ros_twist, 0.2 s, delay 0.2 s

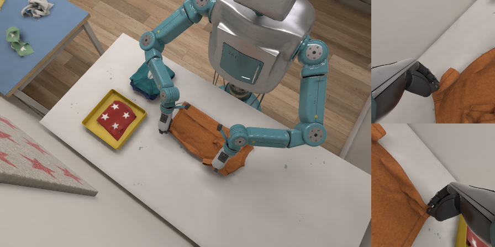R 532 -150 45, -7 -1 -100, 99 11 -7, 0, tips 16 43 123, 21 56 125, 4 53 124. L 550 155 97, -6 0 -100, -100 0 6, 0, tips 16 -45 122, 20 -54 125, 4 -53 124. Base. Camera 779 194 1196, -26 -23 -94, -57 82 -5

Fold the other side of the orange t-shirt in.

right_twist: {linear: {x: -0.023, y: 0.000, z: 0.002}, angular: {x: 0.00, y: 0.00, z: 0.00}}
right_gripper: {position: 0.000}
right_thumb: {thumb_x: 0.000, thumb_y: 0.000, thumb_z: 0.000}
right_index: {index_x: 0.000, index_y: 0.000, index_z: 0.000}
right_middle: {middle_x: 0.000, middle_y: 0.000, middle_z: 0.000}
left_twist: {linear: {x: -0.083, y: -0.003, z: -0.001}, angular: {x: 0.00, y: 0.00, z: 0.00}}
left_gripper: {position: 0.000}
left_thumb: {thumb_x: 0.000, thumb_y: 0.000, thumb_z: 0.000}
left_index: {index_x: 0.000, index_y: 0.000, index_z: 0.000}
left_middle: {middle_x: 0.000, middle_y: 0.000, middle_z: 0.000}
cmd_vel: {linear: {x: 0.000, y: 0.000}, angular: {z: 0.00}}
